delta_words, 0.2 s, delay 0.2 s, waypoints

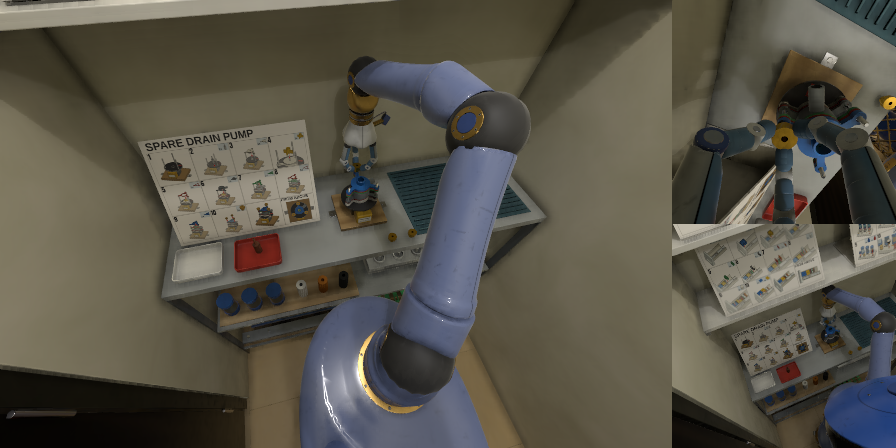R 61 525 586, 0 100 0, 12 0 -99, 20, tips 0 -18 145, 16 9 145, -15 9 145. Base. Head -11 55. Camera 674, 0 82 58, 100 0 0

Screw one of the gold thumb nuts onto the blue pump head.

R down 4 tipaway 0 close 15t500509496i488494494m511494495 B500500500 E500499
